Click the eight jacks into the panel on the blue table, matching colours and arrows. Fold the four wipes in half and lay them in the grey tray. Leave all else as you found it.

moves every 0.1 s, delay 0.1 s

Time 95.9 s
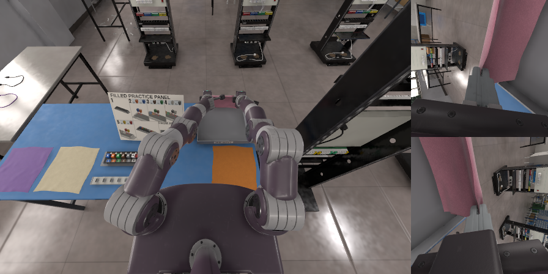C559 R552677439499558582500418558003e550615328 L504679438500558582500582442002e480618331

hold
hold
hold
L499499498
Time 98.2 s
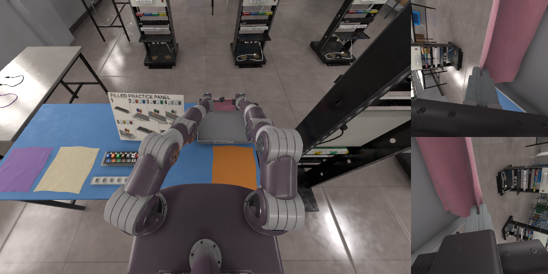C559 R553683436500562579499421562003e550615328 L504685436500562578500578438002e480619332

R500510487497500500500 L499510488498500500500
R500510486498500500500 L500510486497499499500
R500510485498500500500 L500510485497500500500
R500510484497500500500 L499510484498500500500
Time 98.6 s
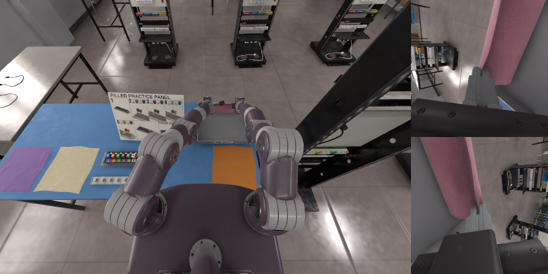C559 R553688431500565576500424565003e550616326 L504690431500565576501576435002e480619330

R500510484497500500500 L499511484498500500500
R500511484498500500500 L500511484497500500500
R500511484498500500500 L500511484497500500500
R500511484497500500500e500500496 L499511484497500500500
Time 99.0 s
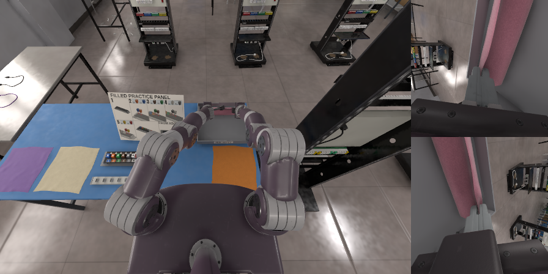C559 R553693425500568574500426568003e550618322 L504696424500568573500573432002e480620327

R500511484497500500500e500499497 L499511484497500500500
R500511484497500500500 L499511484497500500500
R500510485498500499500 L499511485498500500500
R499509485498500499500 L499510485498500500500
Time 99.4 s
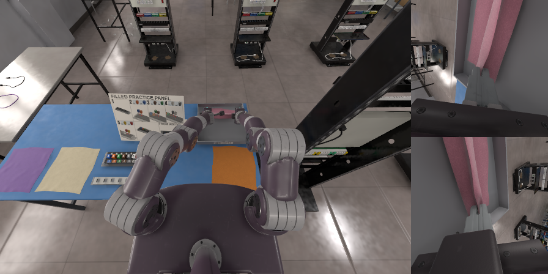C559 R553700418500571571500429571003e550619320 L504702418500571570500570429002e480623324

R499509486497500500500 L500509486497500500500
R500509487497500500500 L500508487497500500500
R500509487497500500500 L500508488497500500500
R500507489497500500500 L500508489497500500500
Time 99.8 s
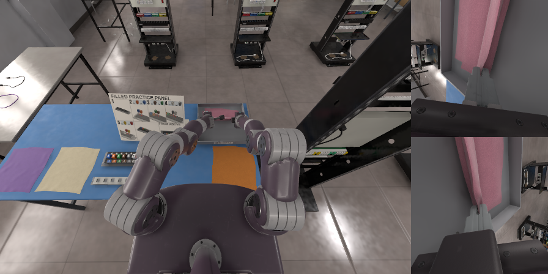C559 R553705413500574568500432574003e550620318 L504707412500574568500568426002e480623322

R500506490497500500500 L499507489497500500500
R500505490497500500500 L499506490497500500500
R500505491 L499505492
R500503495499500500500 L499502495499500500500
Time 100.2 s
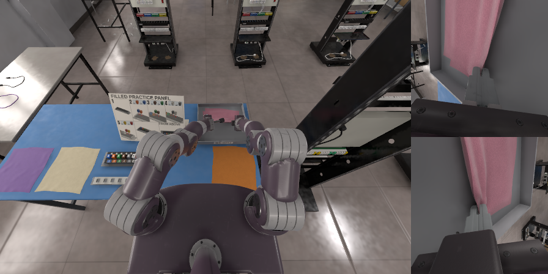C559 R553708409500576565500435576003e550619318 L504710409500576565500565424002e480623321

R499500498
hold
hold
hold
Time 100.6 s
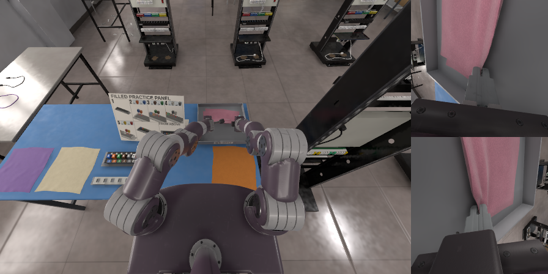C559 R553708408500576565500435576003e550619318 L504710408500577564500564423002e480623321

hold
L499499500
hold
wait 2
R500499498499500500510 L500498499500500499510
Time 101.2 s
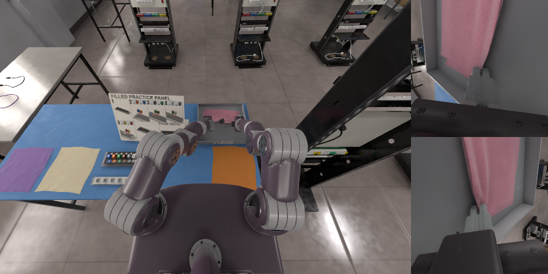C559 R553708408500576565500435576003e550619318 L504710408500577564500564423002e480623321

R500498498499500500514 L500497499500500500515
R499499494 L499495497500500500500
R499498491499500500506 L499497493500500500505
R500496489 L499494491
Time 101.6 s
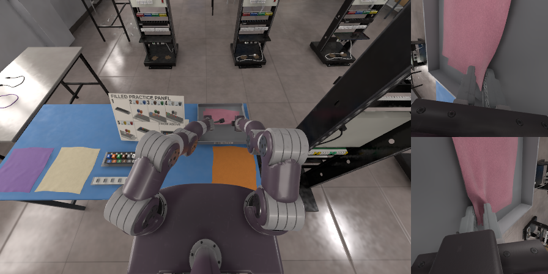C559 R553707408500577564500436577022e550617317 L504709407500577564500564423021e480622320

R500494487500500500504 L499493488500500500505
R500491486 L500491486
R500490485500500500504 L500490483499500500503
R500490487 L500487483
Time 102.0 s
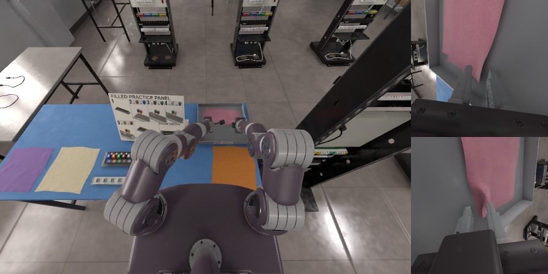C559 R553704402500577564500436577030e550614312 L504706402500577564500564423029e479618316

R499494493 L500486484
L499490490
R500499499
L499500499
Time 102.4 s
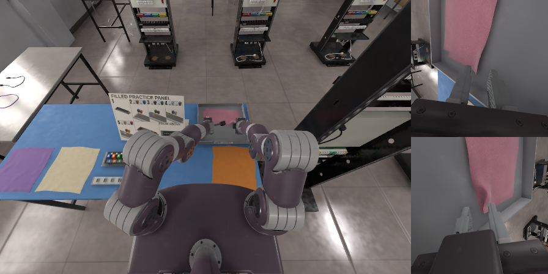C558 R553703401500577564500436577030e550613311 L504702398500577564500564423029e478614312

hold
hold
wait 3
L500500499
hold
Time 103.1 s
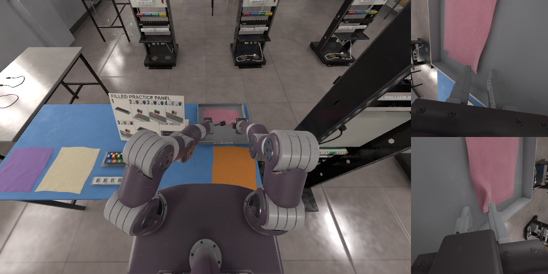C559 R553703400500577564500436577030e550613311 L504702398500577564500564423029e478615312

hold
hold
R500495495496501500500 L499496494496500500500
R500491491492501500503 L499492490493500500503
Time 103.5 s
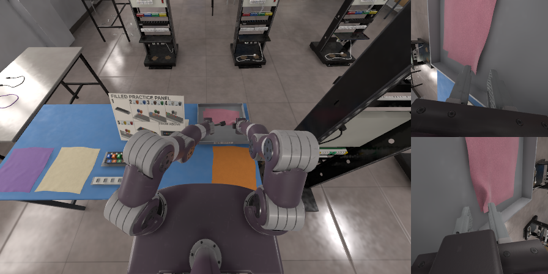C559 R553702400500578562501438578030e550610312 L504702397500579562500562421029e479613312

R499486487491501500500 L499487487491501500500
R499484484491501500500 L499485485490501500500
R500481481490501501500 L500483482490501500500
R500479478490501501500 L500481479490501500500
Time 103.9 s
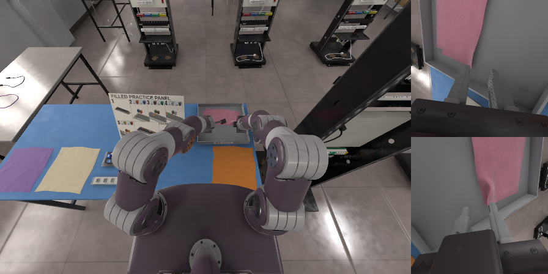C559 R553696394500586551502449586033e550593320 L505696391501586551499551414032e480599315

R501478474490501500500 L501481475490501500500
R502479471490500500503 L503482471490501501503
R504482466490500500500 L505485467490501501500
R506486462490501500500 L507488464490501500500
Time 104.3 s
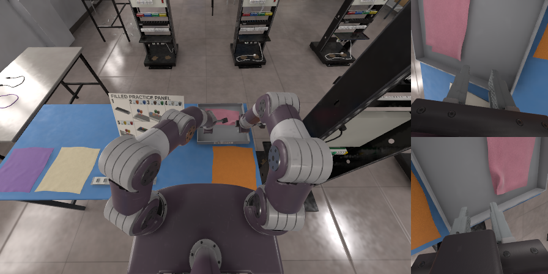C559 R554687382500592538503462592036e551575323 L506688379501593538497538408035e481586313

R509491460490501500500 L509493462490500500500
R511495458490501500500 L511497460490500500500
R512498457490501500500 L511499459490501500500
R512499456490501500503 L512499459490501500500
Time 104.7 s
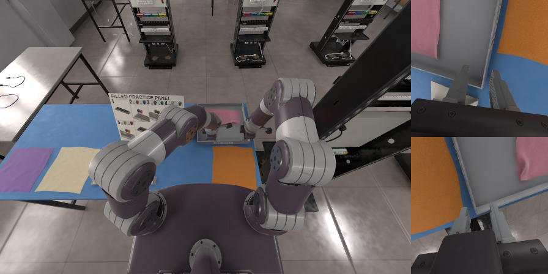C559 R558684364500597525504475597036e554565321 L510686362501597525497525403035e483579309

R512500456490501501500 L512500459490501500503
R512501456490501501500 L511500459489501500500
R512503458490500500500 L511503461489501500500
R511506460490500500500 L510507463490501500500
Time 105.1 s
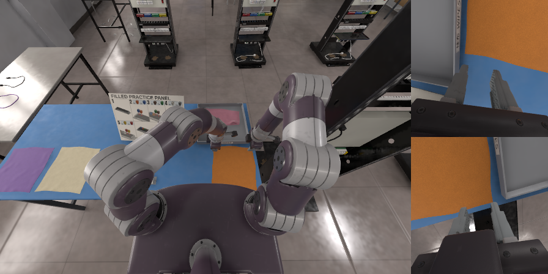C558 R563685347500599511505489599039e559561320 L515687346500599510495510401038e486576305

R508513464491501500500 L508513467491501500500
R506518469492501500500 L506518472492501500500e507513498
R503522476 L503522478
R501523482499500499503 L501522483498500499503
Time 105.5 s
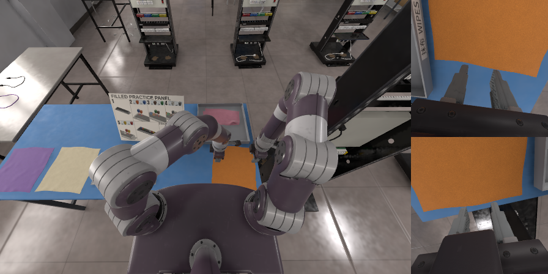C558 R566691335499600500506500600039e563564323 L518693334500600500494500400038e489579304

R500522485 L500521487
R499519488500500500500 L500518490
R499516491 L500515492
R499512494 L500512495
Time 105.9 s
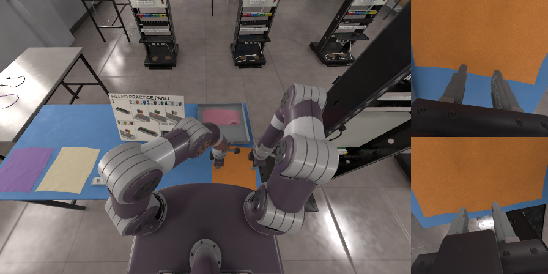C558 R567701329500600500506500600042e565573323 L518702330500600499494499400041e491585304

R499506496 L499506496
Re494503480 L499501498
Re493503480
Re493501480
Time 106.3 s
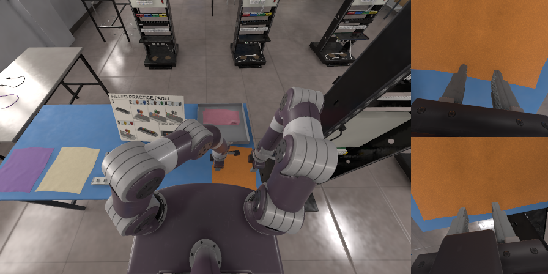C558 R567703328500600500506500600042e565576324 L518705329500600499494499400041e492587304

Re493503480
R499499500
Re494502481 L499499500
hold
L499498499
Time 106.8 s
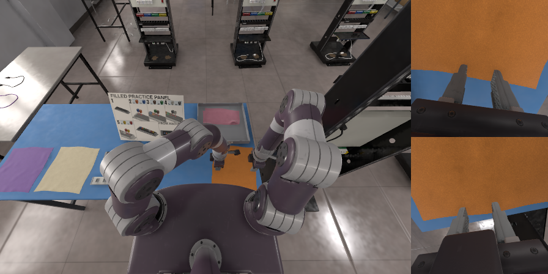C559 R566701328500600500506500600042e564574319 L518702329500600499494499400041e491585303

hold
hold
hold
R500503501e501503505 L499503500
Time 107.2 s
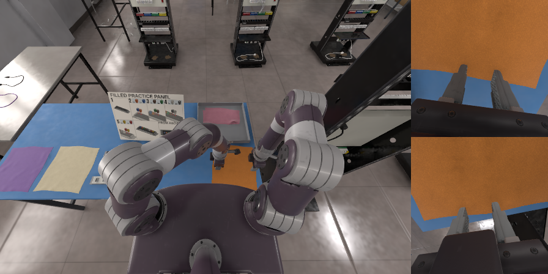C559 R566701328500600500506500600042e564574319 L518702329500600499494499400041e491585303

R501507501 L498507500
R503510502e505510511 L498510501e501504501
R503511502e505511510 L498512501e502511502
R501512501 L499513500e503511504
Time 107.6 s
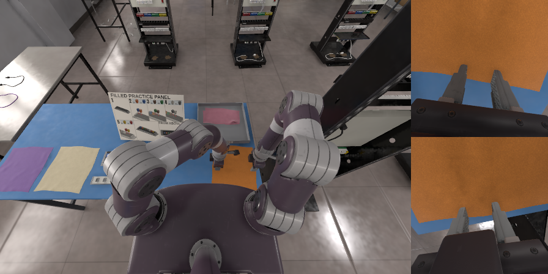C558 R568706330500600500506500600042e566579323 L518707330500600499494499400041e492589305

R499511499 L499512499
R499509498 L499509499
R499508499 L499508499
hold
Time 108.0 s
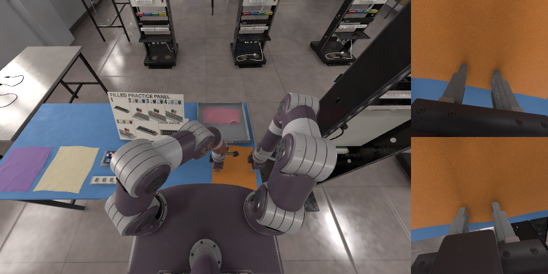C558 R568709330500600500506500600041e566583325 L518711330500600499494499400041e493592306

hold
hold
hold
R500502500500500500495 L499503499500500500495
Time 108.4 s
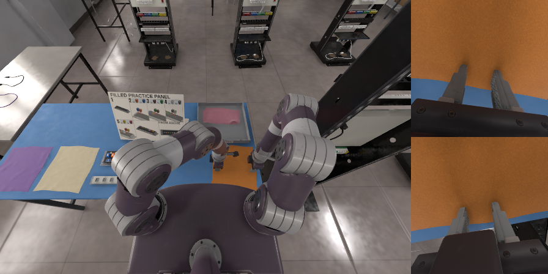C558 R568709330500600500506500600042e566583325 L518711330500600499494499400041e493592306

hold
R499502499499500500500
hold
R499502498499500500494 L499503499500500500494
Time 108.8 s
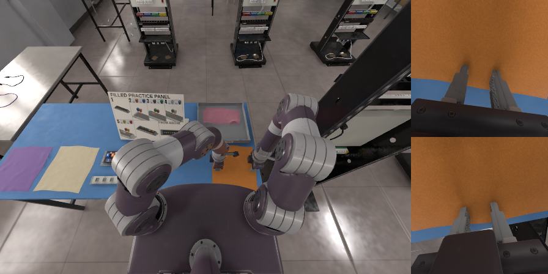C558 R568709330500600500506500600037e566583325 L518711330500600499494499400037e494592307

hold
R499502498500500500495 L499503499500500499494
hold
R499502498499500500494 L499503499500500500494
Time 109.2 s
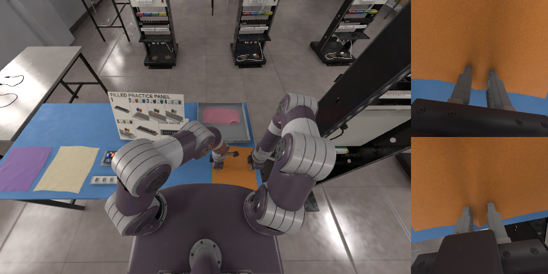C558 R568709330501600501506499600027e566583325 L518711330500600499494499400027e494592306

hold
hold
R499502499500500501495 L499503499500500499495
hold
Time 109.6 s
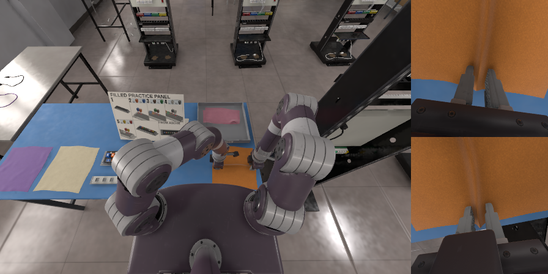C558 R568709330500600500506500600018e566583325 L518711330500600499494499400017e494592306

R499502498499500500500
hold
R499502498499500500494 L499503499500500500494
hold
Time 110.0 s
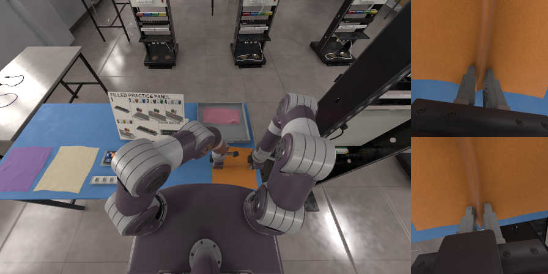C558 R568709330501600500506500600012e566583326 L518711330500600499494499400012e494592306

hold
hold
R499502498500500500496 L499503499500500500495
hold
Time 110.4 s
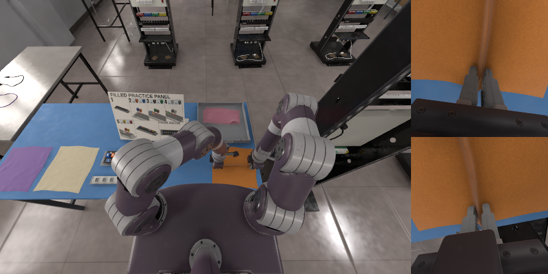C558 R568709330501600500506500600007e566583326 L518711330500600499494499400005e494592306

L499503499500500500503
hold
R499502498499500501495 L499503499500500499495
hold
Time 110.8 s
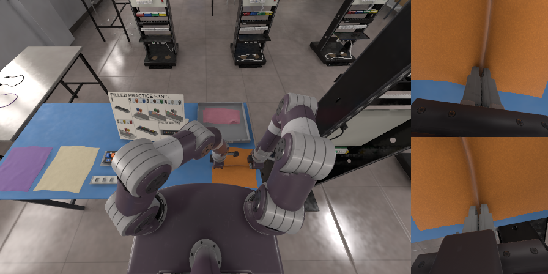C558 R568709330501600500506500600003e566583326 L518711330500600499494499400006e494592306

hold
R500502499500500500500 L499503499500500500500
hold
hold
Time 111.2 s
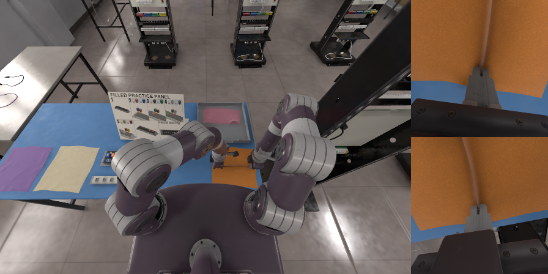C558 R568709330500600500506500600003e566583325 L518711330500600500494500400002e494592306

R500496499 L499498499
R499491499 L499493499
R499484500 L499485499
R499479500 L498479498
